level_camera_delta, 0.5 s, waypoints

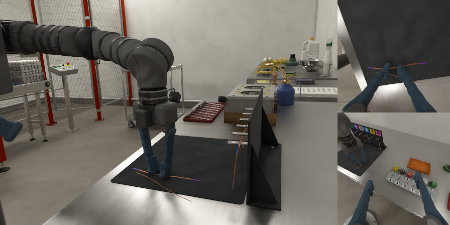R -245 107 336, 76 65 2, 17 -17 -97, 124. L -38 283 575, 1 100 -1, 75 -1 -66, 21. Camera 299, -1 25 97, 100 5 0

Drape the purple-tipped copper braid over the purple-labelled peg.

R500500500 L497506500502500501483
